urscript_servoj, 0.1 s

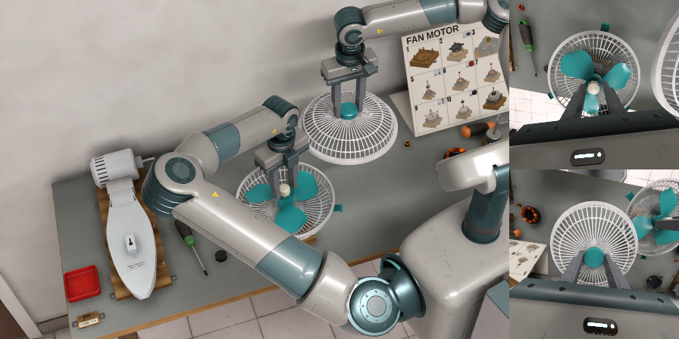R joints 124 21 -110 94 -59 82 -103, 585 -67 277, -1 0 -100, 20 98 0, 48. L joints 123 35 -117 117 -69 73 80, 519 164 182, 0 0 -100, 14 -99 0, 42. Torso joints 629. Base. Camera -420 647 1502, 60 -26 -76, -48 -87 -8
servoj([2.1656, 0.3629, -1.9166, 1.6446, -1.0218, 1.4366, -1.7905]) # right
rq_move(159) # right
servoj([2.1445, 0.6161, -2.0458, 2.0444, -1.2018, 1.2714, 1.4006]) # left
rq_move(172) # left
set_torso([0.629])
set_base([0.000, 0.000, 0.0000])

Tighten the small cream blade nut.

servoj([2.1664, 0.3625, -1.9161, 1.6434, -1.0211, 1.4377, -1.7909]) # right
rq_move(179) # right
servoj([2.1714, 0.6076, -2.0826, 2.0446, -1.1846, 1.2439, 1.6301]) # left
rq_move(251) # left
set_base([0.000, 0.000, -0.0002])
